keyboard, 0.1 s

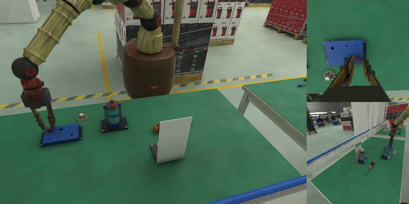R -447 618 628, 0 100 0, -96 0 -27, 27. Base. Camera 677, 3 60 80, 100 -4 0

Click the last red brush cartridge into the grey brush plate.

> a1 f5
